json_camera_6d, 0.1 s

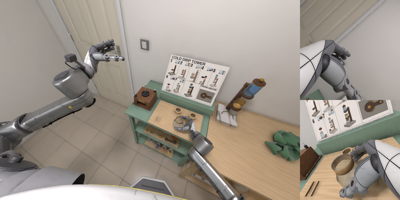R 213 165 787, -68 -2 73, 60 -60 53, 82, tips 11 2 134, 26 100 136, 7 100 135, -11 43 72. L -150 -222 474, 86 -38 33, 50 73 -47, 104, tips 9 10 133, 25 -112 135, 7 -113 135, -11 -113 131. Base. Camera 750, 0 -67 -75
{"right": {"position": [0.213, 0.165, 0.787], "rotation": [-0.426, -0.800, -0.423, 0.595, -0.600, 0.534], "gripper": 0.082, "thumb": [0.011, 0.002, 0.134], "index": [0.026, 0.100, 0.136], "middle": [0.007, 0.100, 0.135], "ring": [-0.011, 0.043, 0.072]}, "left": {"position": [-0.150, -0.222, 0.474], "rotation": [0.063, -0.566, -0.822, 0.498, 0.732, -0.465], "gripper": 0.104, "thumb": [0.009, 0.010, 0.133], "index": [0.025, -0.112, 0.135], "middle": [0.007, -0.113, 0.135], "ring": [-0.011, -0.113, 0.131]}, "base": [0.000, 0.000, 0.000]}

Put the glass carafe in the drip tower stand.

{"right": {"position": [0.214, 0.165, 0.787], "rotation": [-0.426, -0.800, -0.423, 0.596, -0.600, 0.534], "gripper": 0.080, "thumb": [0.011, 0.003, 0.134], "index": [0.026, 0.098, 0.136], "middle": [0.007, 0.097, 0.135], "ring": [-0.011, 0.043, 0.072]}, "left": {"position": [-0.150, -0.222, 0.474], "rotation": [0.064, -0.565, -0.823, 0.498, 0.733, -0.464], "gripper": 0.104, "thumb": [0.009, 0.010, 0.133], "index": [0.025, -0.112, 0.135], "middle": [0.007, -0.113, 0.135], "ring": [-0.011, -0.113, 0.131]}, "base": [0.000, 0.000, 0.000]}
